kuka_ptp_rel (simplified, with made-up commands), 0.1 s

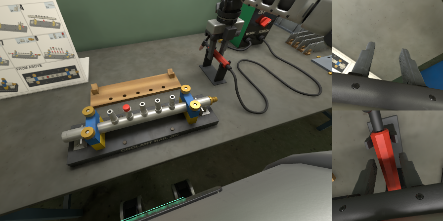R joints 91 51 -88 73 -90 93 21, 525 -356 83, -1 0 -100, 0 -100 0, 38. L joints 115 73 -88 116 -77 109 -101, 361 331 218, 8 6 -99, -57 82 1, 41. Torso joints 320. Base. Head -17 54. Camera 110 -22 384, 57 -18 -80, -30 -95 0

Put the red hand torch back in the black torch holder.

R: GRIP(0.0)
